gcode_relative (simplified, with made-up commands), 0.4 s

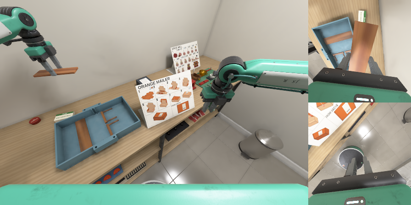R 459 -260 1113, 0 0 -100, 0 -100 0, 22. L 633 510 1226, 0 0 -100, 98 18 0, 57. Base. Head 0 46. Camera 138 0 1495, 69 0 -72, 0 -100 0

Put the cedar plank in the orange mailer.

T1 G91 G1 X-0.2 Y0.4 Z0.2
T2 G91 G1 X-0.2 Y0.5 Z-0.1 A0.0 B0.0 C0.0 S40.0
M100 (base) -30.6 -0.3 11.4
